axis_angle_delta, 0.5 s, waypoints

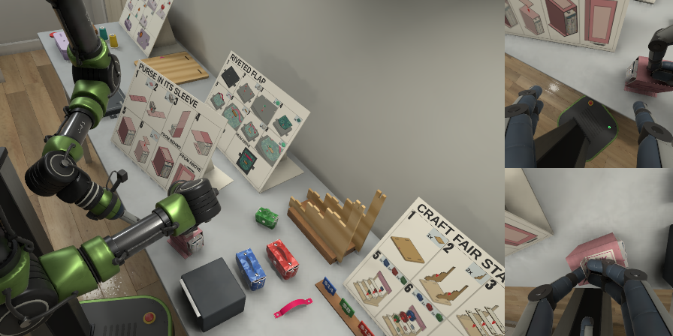R 304 60 943, -7 19 -98, 35 -92 -20, 0, tips 0 -10 144, 12 6 143, -12 4 143. L 167 85 971, 27 47 -84, 73 -67 -13, 126, tips 0 75 146, 12 -74 147, -12 -74 147. Base. Camera 325 -553 1725, 17 71 -69, 98 -15 9

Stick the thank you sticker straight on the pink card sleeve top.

right position: 0.0 0.0 -0.4; rotation: -0.98 0.13 -0.13 0.2; gripper: 2.6; thumb: 0.0 -2.9 0.1; index: 0.0 0.2 0.1; middle: 0.0 0.2 0.1
left position: 0.1 0.0 0.0; thumb: 0.0 0.0 0.0; index: 0.0 0.1 0.0; middle: 0.0 0.0 0.0
base: 0.0 0.0 0.0
